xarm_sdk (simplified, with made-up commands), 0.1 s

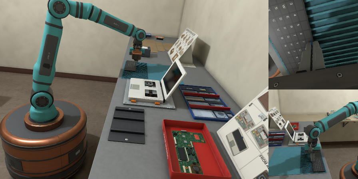R 18 673 14, 0 0 -100, 36 93 0, 1. Camera 1367 155 478, -84 33 -43, 32 94 9
arm.set_servo_cartesian([18.4, 672.7, 13.6, -179.9, 0.3, 159.0])
arm.set_gripper_position(9)

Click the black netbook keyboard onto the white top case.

arm.set_servo_cartesian([18.3, 672.8, 17.4, -179.9, 0.3, 159.0])
arm.set_gripper_position(1)
